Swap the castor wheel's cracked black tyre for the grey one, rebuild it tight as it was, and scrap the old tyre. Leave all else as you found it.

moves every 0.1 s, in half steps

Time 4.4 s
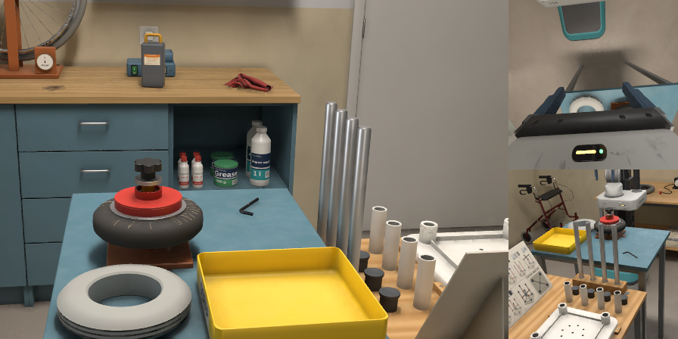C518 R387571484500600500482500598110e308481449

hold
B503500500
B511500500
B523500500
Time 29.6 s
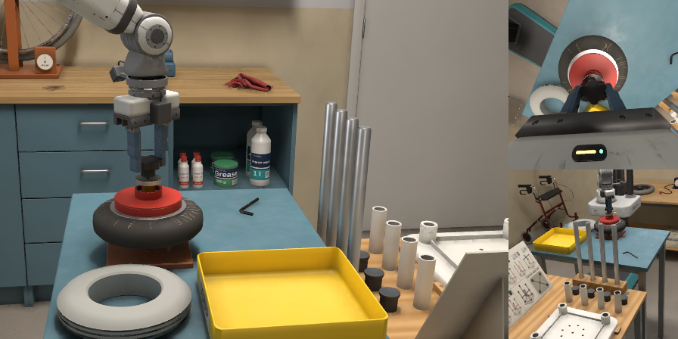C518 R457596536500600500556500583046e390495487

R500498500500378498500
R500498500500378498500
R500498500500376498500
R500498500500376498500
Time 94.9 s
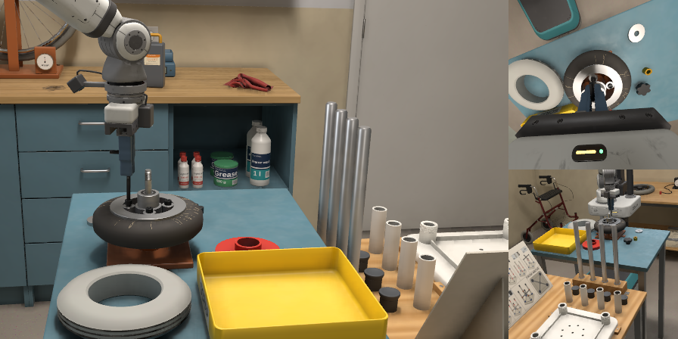C518 R449598534500600500495500600005e385492485

R500502500500374500500
R500502500500374500500
R500502500500374500500
R500502500500376500500
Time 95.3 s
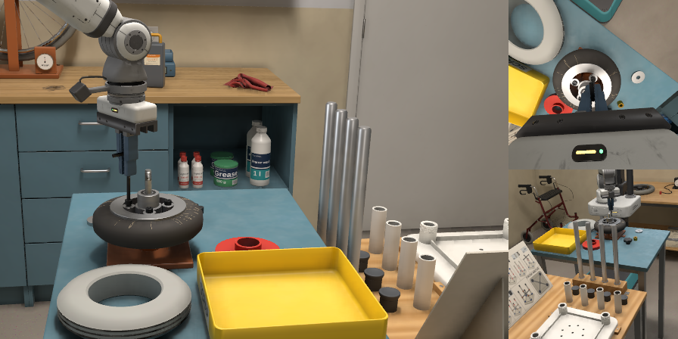C518 R449598534500600500420500559005e386492485

R500502500500376500500
R500502500500376500500
R500502500500374500500
R500502500500374500500
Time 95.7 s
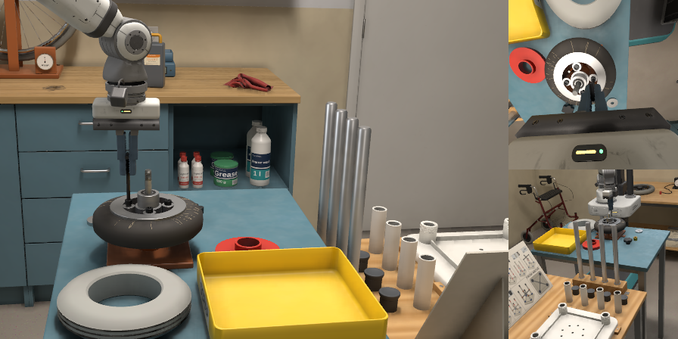C518 R449598534500600500403500476005e386492485

R500502500500376500500
R500502500500376500500
R500502500500376500500
R500502500500376500500
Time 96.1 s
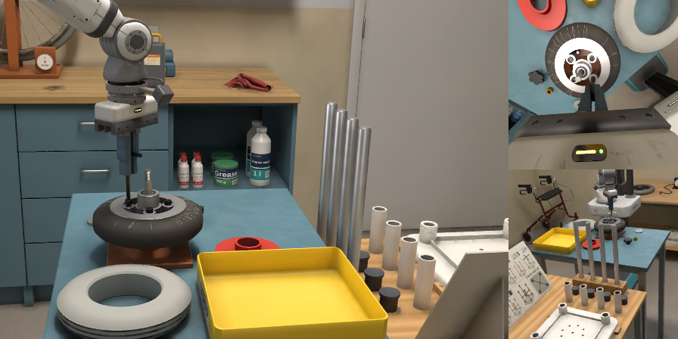C518 R449598534500600500447500415005e386492485

R500502500500376498500
R500502500500376498500
R500502500500384500500
R500494500500424500500
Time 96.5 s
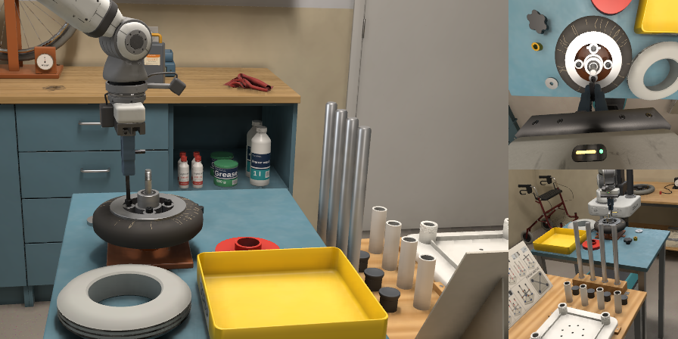C518 R449598535500600500537500407005e386492485

R500488500500476500500
R500488500500542500500
R500494500500594500500
R500500500500618500500
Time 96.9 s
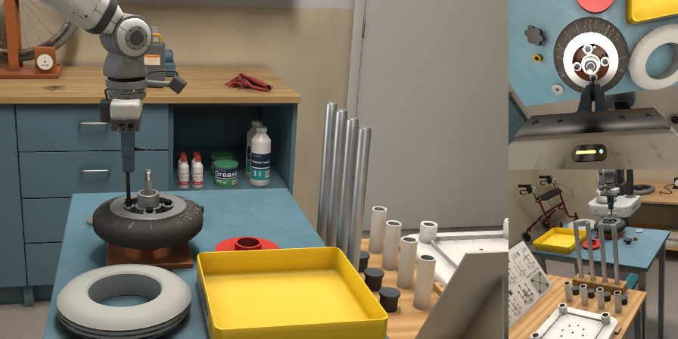C518 R449596535500600500500500400005e385492485

R500500498500622500500
R498500498500624500500
R500500500500624500500
R500498500500624500500
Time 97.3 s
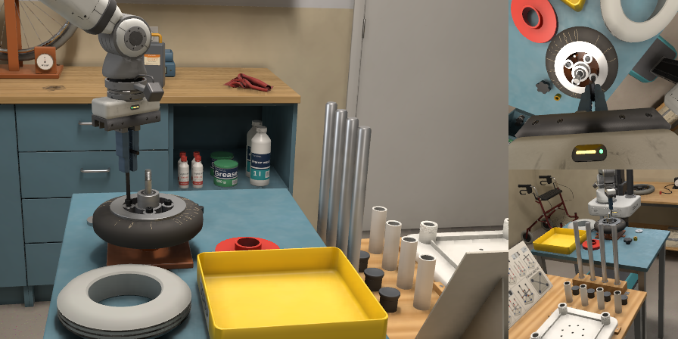C518 R449596534500600500423500436005e385492485

R500498500500624500500
R498500500500624502500
R498500500500622502500
R500500500500622500500
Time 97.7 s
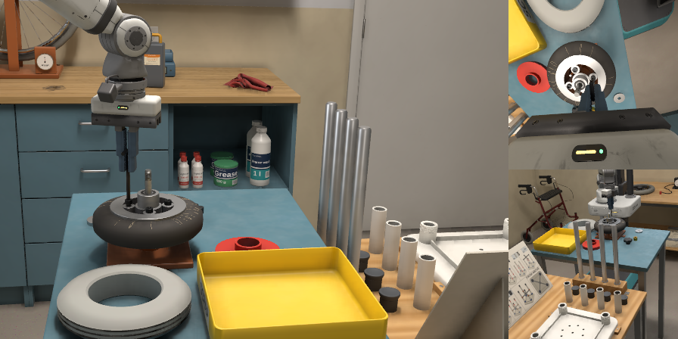C518 R449596534500600500402500518005e385492485

R500498498500624500500
R498500500500624500500
R500500500500624500500
R500500500500624500500
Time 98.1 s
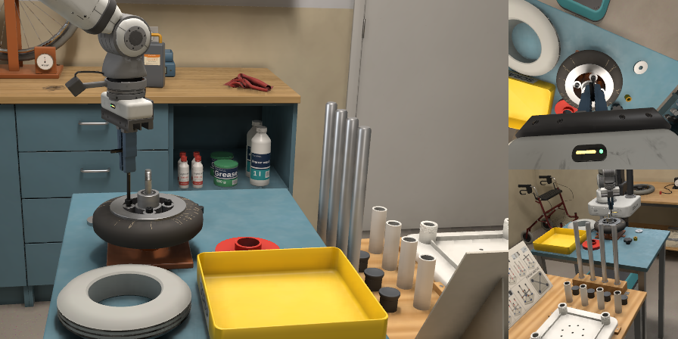C518 R449596534500600499451500587005e385492485

R500498500500624500500
R500500500502624500500
R500500502502622500500
R500500500500622500500
